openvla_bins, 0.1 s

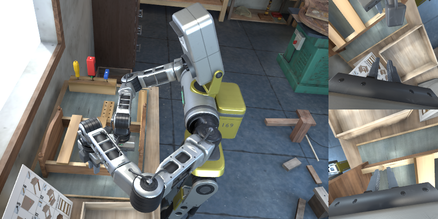R -188 217 1263, -11 83 55, -99 -8 -7, 20. L -259 214 1078, -11 74 67, 70 53 -47, 22. Base. Camera 1166, 11 -74 -67

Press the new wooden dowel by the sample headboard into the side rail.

125 129 128 135 128 129 47 128 128 128 128 128 128 51 128 128 128
